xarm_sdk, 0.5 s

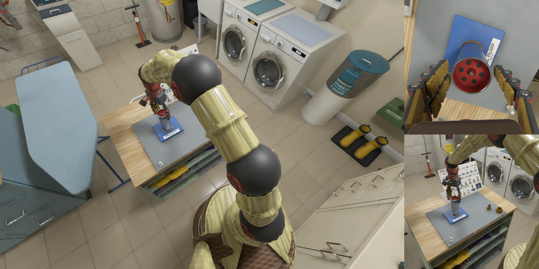R 638 297 983, 0 0 -100, -71 -70 0, 73. Camera 45 183 1732, 48 -10 -87, -19 -98 0
arm.set_servo_cartesian([637.7, 296.9, 983.3, -180.0, -0.1, -45.5])
arm.set_gripper_position(471)

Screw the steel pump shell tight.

arm.set_servo_cartesian([638.3, 296.5, 983.5, -180.0, 0.0, 16.7])
